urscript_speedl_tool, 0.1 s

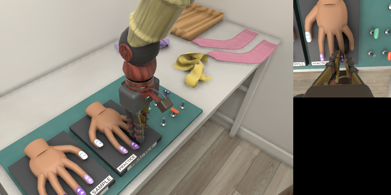R -10 517 410, 0 100 0, 67 0 74, 13. Camera 586, 1 68 73, 100 -2 0

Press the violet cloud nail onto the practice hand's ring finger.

speedl(in_tool([-0.001, -0.002, 0.045, 0.00, 0.00, 0.00]), a=5)
rq_move(255)
